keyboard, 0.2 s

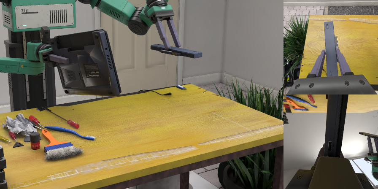R -231 329 1461, 66 -3 -75, 74 -12 66, 27. L 105 290 1520, 33 84 -42, -79 0 -61, 37. Camera 1230, 0 29 96, 100 -1 0

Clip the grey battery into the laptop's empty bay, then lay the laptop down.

R> a2 s16 k9 e1 j10 x27 L> a31 r18 s4 q1 x36
